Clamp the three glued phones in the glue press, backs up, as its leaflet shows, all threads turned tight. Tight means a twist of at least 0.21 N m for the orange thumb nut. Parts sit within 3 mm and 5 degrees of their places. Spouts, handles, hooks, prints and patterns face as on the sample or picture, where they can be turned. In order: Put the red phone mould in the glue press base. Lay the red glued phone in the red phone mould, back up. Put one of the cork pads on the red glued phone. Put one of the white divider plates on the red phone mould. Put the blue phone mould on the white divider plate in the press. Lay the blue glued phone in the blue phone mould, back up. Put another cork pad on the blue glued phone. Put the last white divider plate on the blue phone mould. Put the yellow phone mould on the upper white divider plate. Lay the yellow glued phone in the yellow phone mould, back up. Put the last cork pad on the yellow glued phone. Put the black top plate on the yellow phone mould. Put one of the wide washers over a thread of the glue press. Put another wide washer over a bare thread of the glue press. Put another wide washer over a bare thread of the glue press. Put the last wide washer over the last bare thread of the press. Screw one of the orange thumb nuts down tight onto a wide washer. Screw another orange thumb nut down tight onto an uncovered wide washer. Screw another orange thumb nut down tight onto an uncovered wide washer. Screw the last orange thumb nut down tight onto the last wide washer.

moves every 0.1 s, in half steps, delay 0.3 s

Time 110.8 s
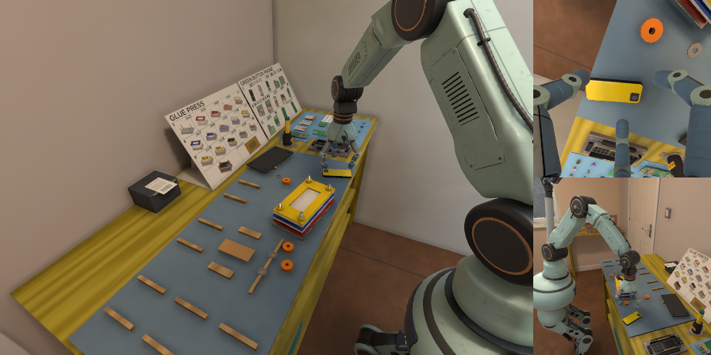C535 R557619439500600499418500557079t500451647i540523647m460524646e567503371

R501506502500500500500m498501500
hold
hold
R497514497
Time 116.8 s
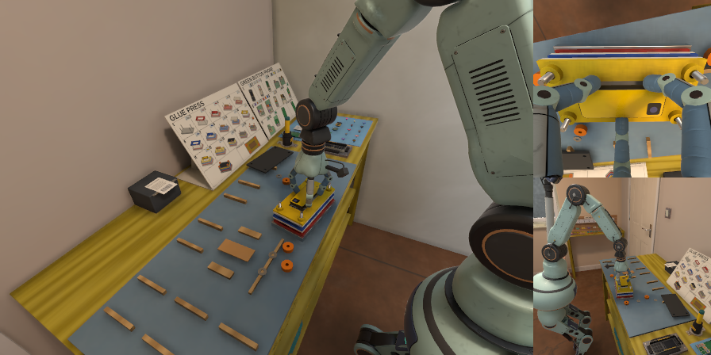C535 R526618393499600500407499464058t500464646i531517646m465520647e556490345

hold
hold
R500500500
hold
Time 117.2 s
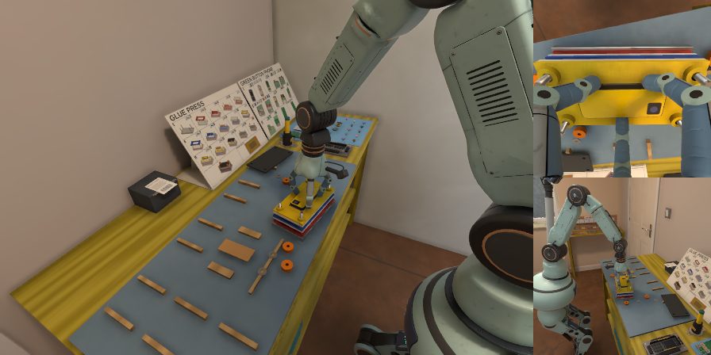C535 R526620393499600500407499464058t500464646i531517646m466520647e556490346

Rt500502499i497500499m505496499
Rt500501500i499500500m502499500
Rt500499500i501501500m499501500
Rt500497500i503502500m497502500
Rt500494500i505503500m496502500
Rt500492500i507505500m496502499
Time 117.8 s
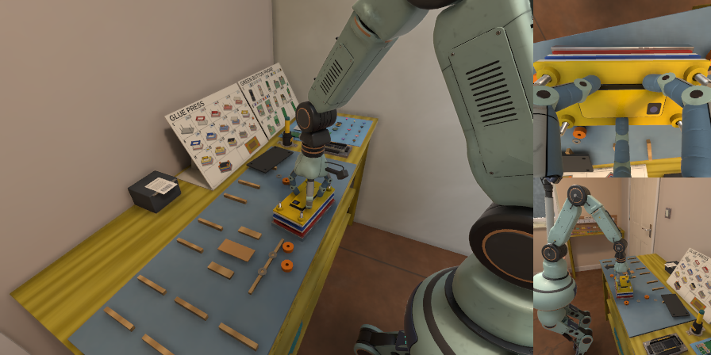C535 R526620393499600500407499464059t500464646i532517646m465520647e556490346

Rt500495500i504504500m499500499
Rm501500500
hold
hold
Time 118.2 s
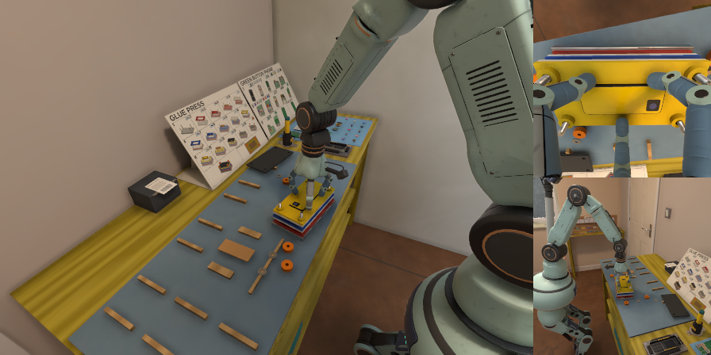C535 R526620393499600500407499464071t500457646i537520646m461523646e556490346

R500478500t500502500i497498500m503498500
R495456495500498500500t500504500i495497500m505497499
R470452479500492500500t500502500i498499500m502498500
R441462462500484500500t500499500i501501500m499500500
R423476451500476500500
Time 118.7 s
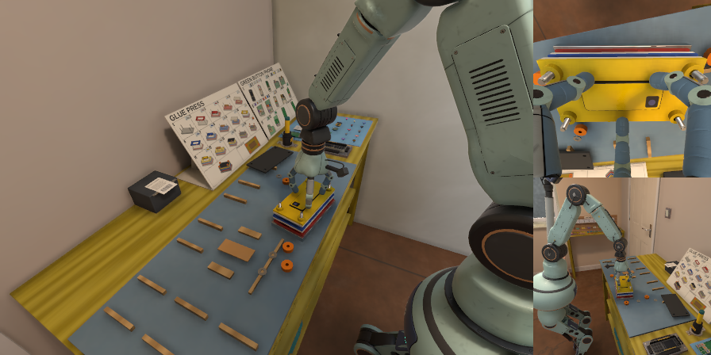C535 R525615392499600500407499464067t500458646i536521646m464521646e558488343

R416486445500468500500
R416492445500462500500
R416494445498460500500
R416496445498460500500
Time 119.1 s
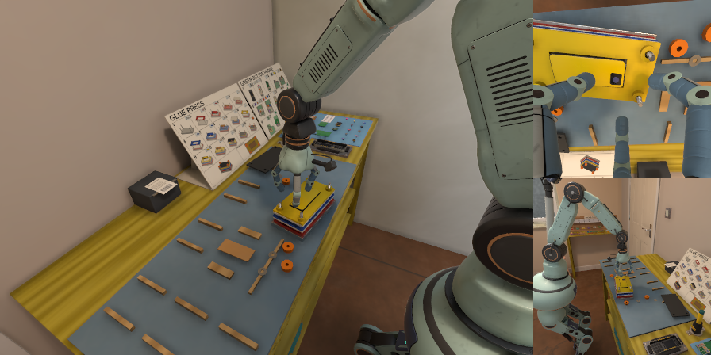C535 R512609384499600501413499451068t500457646i536521646m464521646e556487338

R414496445500458500500
R417502444500462500500
R418510446500466502500
R425526452498472501500
